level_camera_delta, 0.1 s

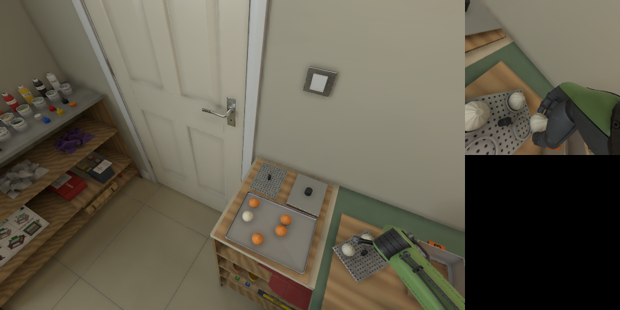R 500 745 261, 28 94 -20, 59 -1 81, 34, tips 14 23 124, 24 72 125, 6 72 125, -10 41 60. Base. Camera 822, 0 74 67, 100 0 0

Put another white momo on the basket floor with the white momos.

R500501500500499500485t500503500i500499500m500498500r500500500 B500500500
